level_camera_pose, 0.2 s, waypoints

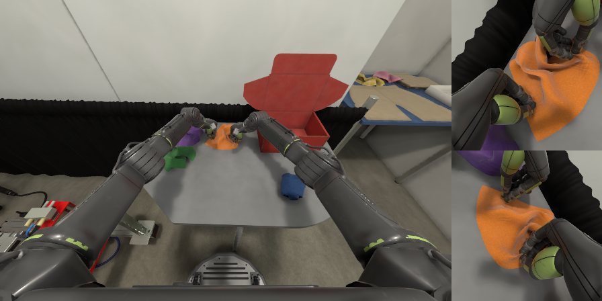R 56 566 574, -1 100 0, -60 -1 80, 0, tips 16 46 122, 21 58 125, 4 56 124, -12 54 122, -28 55 109. L -74 559 598, 0 100 0, -55 0 -84, 0, tips 13 -45 124, 21 -51 126, 4 -50 125, -13 -50 122, -27 -52 109. Base. Head 0 48. Camera 1360, 0 74 67, 100 0 0
R514641394499600500440499580000t500500500i500500500m500500500r500500500l500500500 L481640400500600500445500416000t500500500i500500500m500500500r500500500l500500500 B500500500 E500500

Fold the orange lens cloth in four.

R514642394499600500440499580000t502514494i499489496m500496498 L481638399500600501448501415009t502514500i500489500m500489500r501491500l500490500
